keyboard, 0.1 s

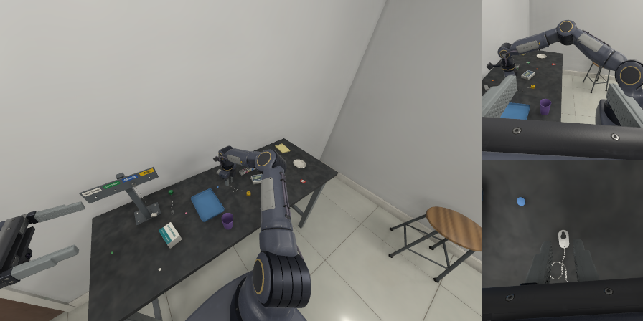R -75 744 663, 0 100 0, 51 0 86, 25. L -354 327 166, 83 15 54, 55 -5 -83, 110. Base. Camera 780, 0 65 76, 100 0 0

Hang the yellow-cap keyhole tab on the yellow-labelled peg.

R> f7
